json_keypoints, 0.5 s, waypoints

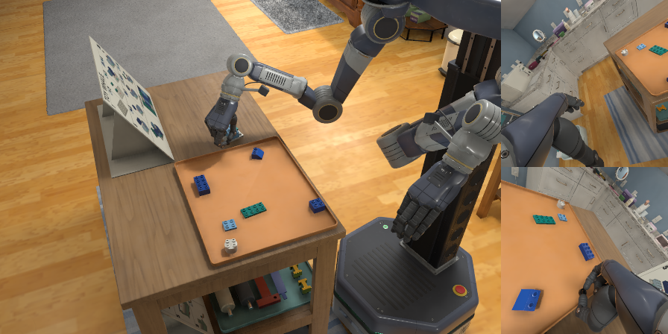R 511 -363 52, -2 -3 -100, 92 40 -3, 4, tips 18 33 107, 18 58 108, 6 45 63, -10 43 56, -22 42 51. L 382 238 180, 0 0 -100, -100 0 0, 96, tips 15 12 123, 21 -106 124, 4 -106 125, -13 -107 122, -28 -104 102. Camera 1009 638 920, -38 -65 -65, -84 53 -5
{"right": {"points": [513.5, -359.3, 172.3, 500.0, -367.4, 52.8, 521.7, -357.9, 52.0], "thumb": [18.1, 33.1, 106.5], "index": [18.2, 58.5, 108.2], "middle": [6.2, 45.3, 62.5], "ring": [-10.0, 42.6, 55.7], "little": [-21.9, 41.8, 50.5]}, "left": {"points": [381.7, 238.5, 300.2, 323.7, 238.2, 180.2, 439.7, 238.1, 180.2], "thumb": [15.1, 12.0, 123.1], "index": [21.1, -105.7, 124.2], "middle": [4.0, -106.2, 125.3], "ring": [-12.5, -106.9, 121.5], "little": [-28.1, -104.4, 102.2]}}

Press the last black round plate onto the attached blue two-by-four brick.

{"right": {"points": [485.8, -476.5, 169.9, 476.1, -488.9, 50.5, 491.1, -475.8, 49.6], "thumb": [18.7, 40.9, 102.8], "index": [20.3, 51.8, 104.4], "middle": [6.2, 44.5, 63.3], "ring": [-10.5, 42.1, 56.3], "little": [-21.5, 41.8, 50.5]}, "left": {"points": [382.5, 238.1, 300.0, 324.4, 238.2, 180.0, 440.4, 238.3, 179.9], "thumb": [15.0, 12.0, 123.1]}}
